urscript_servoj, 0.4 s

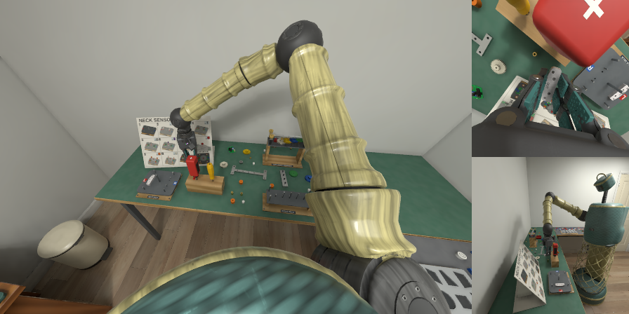R joints 120 22 44 99 -62 -56 67, 754 -70 154, -1 -1 -100, 18 98 -1, 20. Torso joints 673. Base. Head -24 44. Camera 126 -34 725, 66 -30 -69, -41 -91 0
servoj([2.0939, 0.3776, 0.7621, 1.7317, -1.0899, -0.9825, 1.1745])
rq_move(209)
set_torso([0.673])
set_base([0.000, 0.000, 0.0000])
set_head([-0.4258, 0.7657])

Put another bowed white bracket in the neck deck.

servoj([2.0522, 0.2060, 0.7807, 1.6499, -1.0370, -0.9405, 1.4742])
rq_move(255)
set_torso([0.674])
set_base([0.000, 0.000, -0.0003])
